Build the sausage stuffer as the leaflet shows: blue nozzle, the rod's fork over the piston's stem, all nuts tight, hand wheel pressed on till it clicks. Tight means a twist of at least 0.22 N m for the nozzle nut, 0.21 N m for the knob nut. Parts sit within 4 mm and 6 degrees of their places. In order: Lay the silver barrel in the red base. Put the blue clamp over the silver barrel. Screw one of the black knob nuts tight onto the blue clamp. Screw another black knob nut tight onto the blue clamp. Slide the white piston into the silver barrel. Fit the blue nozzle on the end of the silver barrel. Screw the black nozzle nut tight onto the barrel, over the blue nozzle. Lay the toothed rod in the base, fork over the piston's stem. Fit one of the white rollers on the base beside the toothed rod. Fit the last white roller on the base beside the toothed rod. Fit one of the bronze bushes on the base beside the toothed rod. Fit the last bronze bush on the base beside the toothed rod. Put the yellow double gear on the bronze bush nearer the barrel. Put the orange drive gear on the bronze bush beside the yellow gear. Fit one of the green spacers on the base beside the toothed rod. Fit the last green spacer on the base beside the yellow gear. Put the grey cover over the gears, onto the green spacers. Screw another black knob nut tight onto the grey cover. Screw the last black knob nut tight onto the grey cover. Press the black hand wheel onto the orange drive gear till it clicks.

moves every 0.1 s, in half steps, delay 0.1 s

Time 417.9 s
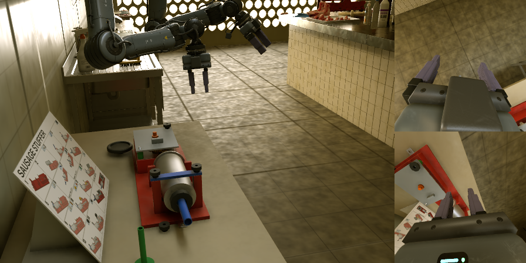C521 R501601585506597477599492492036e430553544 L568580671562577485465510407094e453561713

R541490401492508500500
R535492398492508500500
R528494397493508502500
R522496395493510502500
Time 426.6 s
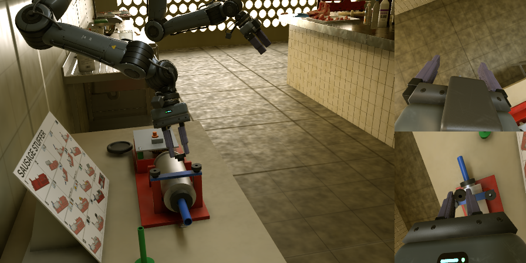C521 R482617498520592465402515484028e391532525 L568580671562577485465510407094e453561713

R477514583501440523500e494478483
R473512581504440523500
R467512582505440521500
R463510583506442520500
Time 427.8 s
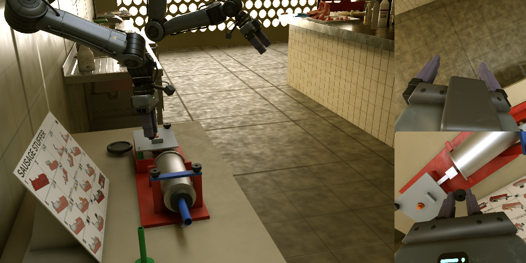C521 R453621551504600497491497400028e389521517 L568580671562577485465510407094e453561712

R451506564505452510500
R455512559504454507500
R471522539503468503500
R488528516501486501500
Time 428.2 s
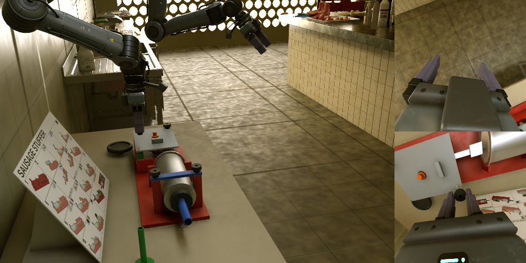C521 R446624561500600500518500402028e388522518 L568580671562577485465510407094e453561713

R496518504
R500506500
hold
hold
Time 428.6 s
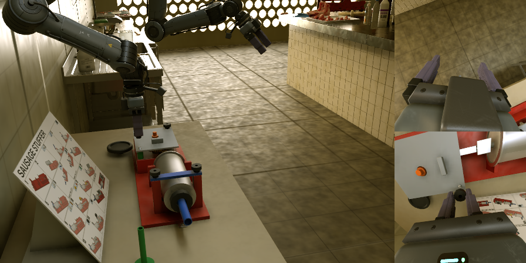C521 R445626561500600500519500402028e388523519 L568580671562577485465510407094e453561712

R499506501502500486500e472476501
R499512501505500472500
R497512497506500464500
R504510496506500462500
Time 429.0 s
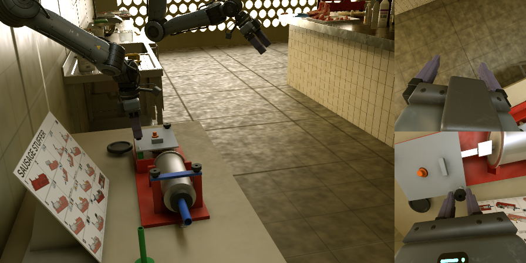C521 R445628562516599504519500402028e382515518 L568580671562577485465510407094e453561712

R503514497506500464500
R500518497505500469500
R500520497502500480500
R499520499
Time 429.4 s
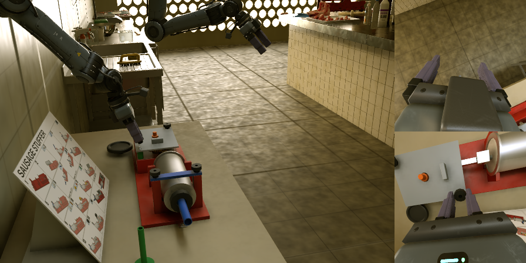C521 R445632561537593507520500402028e377513520 L568580671562577485465510407094e453561712

R500516500
R500512500
R499508499
R499508499
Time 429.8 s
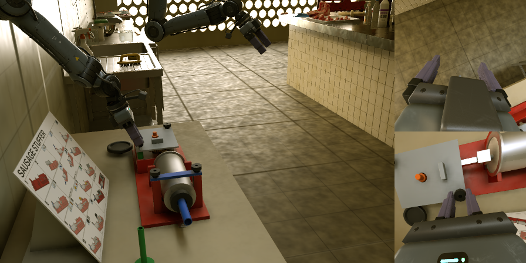C521 R445634561538592508520500402028e377515521 L568580671562577485465510407094e453561712

hold
hold
hold
hold
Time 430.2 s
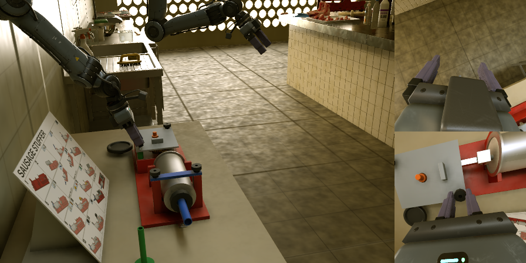C521 R446634561538592508520500402028e377515521 L568580671562577485465510407094e453561713

hold
R497506500
hold
R500504497
hold
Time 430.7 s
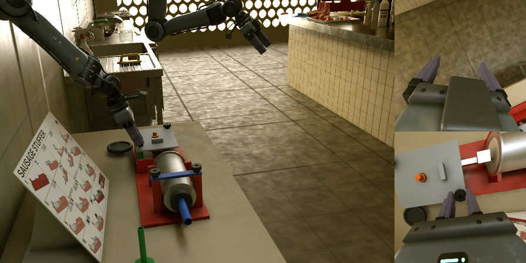C521 R446634561538592507520500402028e377515521 L568580671562577485465510407094e453561712

R497506497
hold
R496504496
R496504499
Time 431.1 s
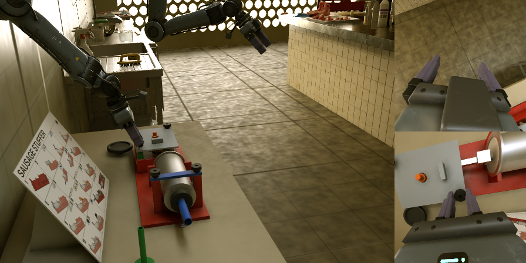C521 R445634561538592508520500402028e377515521 L568580671562577485465510407094e453561712

R496506502
hold
R499506504
R502504507
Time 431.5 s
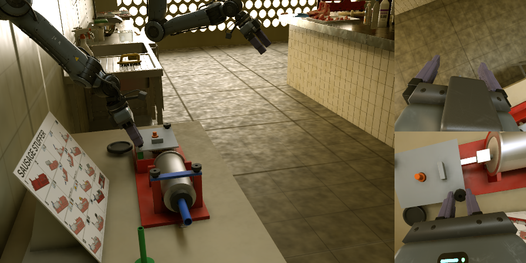C521 R445634561538592507519499402028e377515521 L568580670562577485465510407094e453561712

hold
R503506506
R499506501
hold
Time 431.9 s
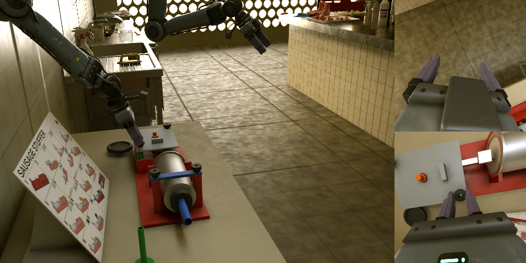C521 R446634562538592507519500402027e377516522 L568580671562577485465510407094e453561712

R497506500
hold
R497508500
hold
R497506500
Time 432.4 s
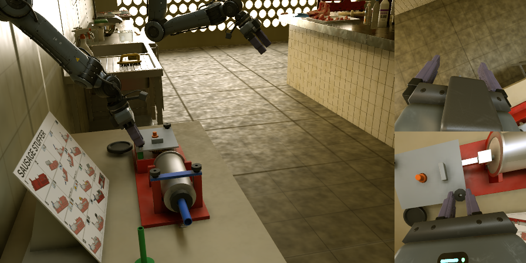C521 R446634562538592507519500402027e377516522 L568580671562577485465510407094e453561712

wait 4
R497504500
hold
R497506500
hold
hold
R499504501
R500506500
R499506499
R497504497
hold
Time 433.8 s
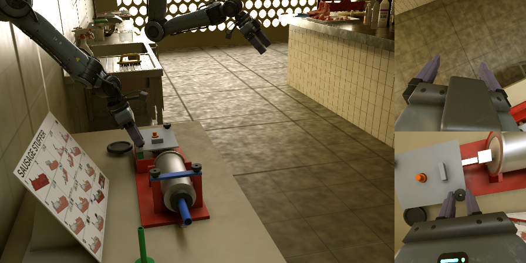C521 R446634562538592507520500402027e377516521 L568580671562577485465510407094e453561712

R496506499
R494506500
hold
R496506502
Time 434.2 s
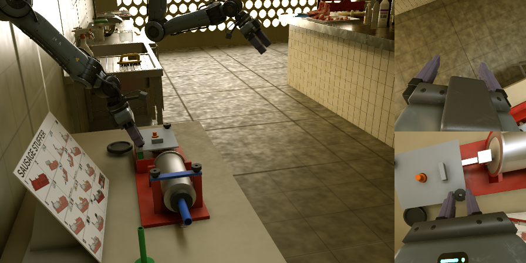C521 R446634562538592507519500402027e377516522 L568580671562577485465510407094e453561712

R496506504
hold
R499504504
hold
R502506504
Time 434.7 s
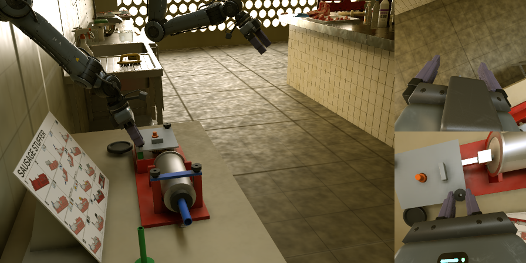C521 R446634562537592507519499402027e377516522 L568580670562577485465510407094e453561712

R503506503
R504506501
R504504498
R506504497
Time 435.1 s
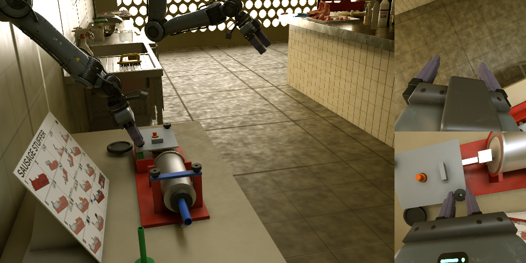C521 R446634562537593507520500402027e377516522 L568580671562577485465510407094e453561712

hold
R503504494
R501504493
R500506492
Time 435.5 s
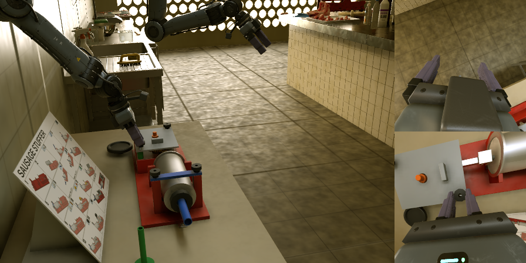C521 R446634561537592508520500402027e378516521 L568580671562577485465510407094e453561712

R496506493
R494504495
R493504496
R491506497
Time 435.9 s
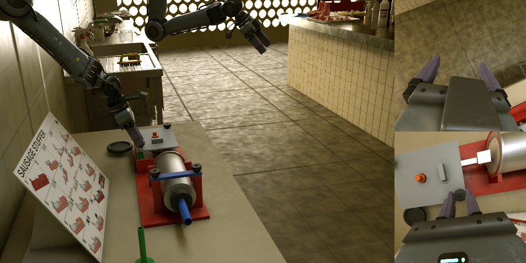C521 R446634561538592508520500402027e377515521 L568580671562577485465510407094e453561712

R492506503
R492506506
R492506506
R493506507
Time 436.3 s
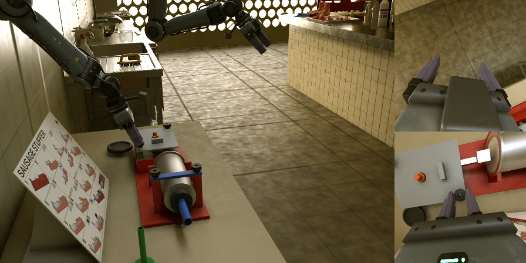C521 R445634561538592507519500402027e377515521 L568580670562577485465510407094e453561712

R499504507
R499502504
R499502504
R499504501
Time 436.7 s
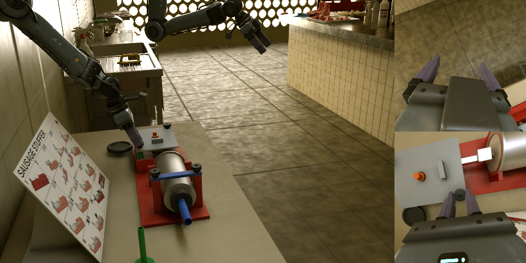C521 R445635561537592507519499402027e377516522 L568580670562577485465510407094e453561712

R499506501499500501500
R499508501
hold
hold
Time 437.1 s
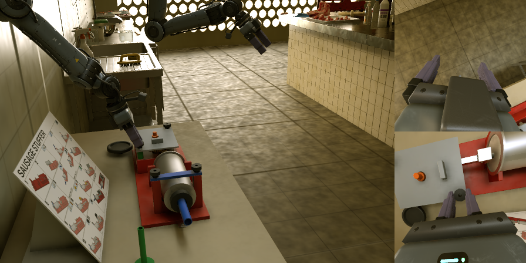C521 R445635561537592506519499402027e377516522 L568580670562577485465510407094e453561712

hold
R499506501
R500506500499502501500
R499506501
hold
R500504500
R499504499
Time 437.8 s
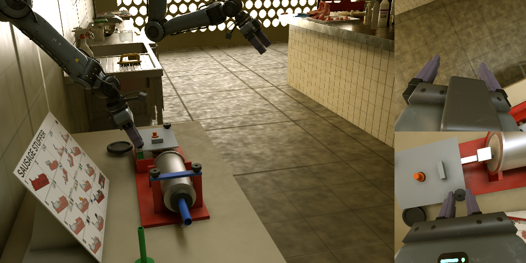C521 R445635561537593506518499402027e377516522 L568580671562577485465510407094e453561712

R497506500
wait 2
R497504503
hold
R497506503
R500506503
hold
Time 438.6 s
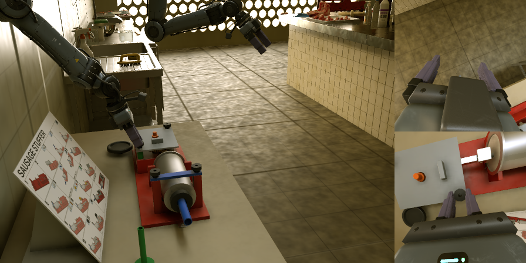C521 R445635561538593506518499402027e377516522 L568580670562577485465510407094e453561712

R503506503
R501506501
R503504500
R504504498
R503504497
R501506496
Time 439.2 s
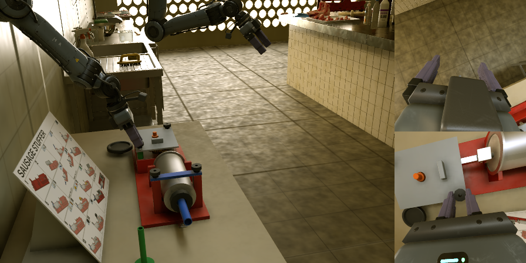C521 R445635561537593506518499402027e377516522 L568580671562577485465510407094e453561712

hold
R500504494
R498504493
R497504494
hold
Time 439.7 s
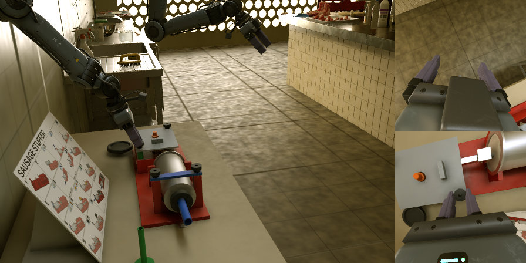C521 R445635561538592506519499402027e377516522 L568580671562577485465510407094e453561712

R494506495
R493506496
hold
R493504499
R492506500
hold
R492506503
